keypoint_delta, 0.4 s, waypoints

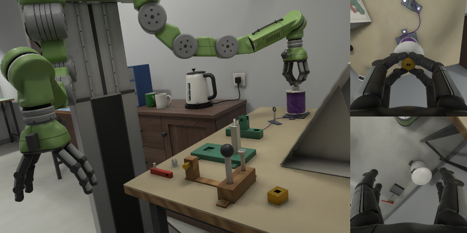R -288 242 520, 0 100 0, 100 0 -1, 126, tips 18 -74 147, 18 74 147, -18 74 147, -18 -74 147. L 512 169 1155, 0 100 0, -55 0 83, 0, tips 19 7 145, 18 -10 145, -18 -7 144, -18 7 144. Base. Camera 322, -3 22 98, 99 12 0

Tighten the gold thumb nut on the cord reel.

R500500500500500500500500500 L500499500515500497484500500t499493497i500513494m500510495r500490495 B501500500
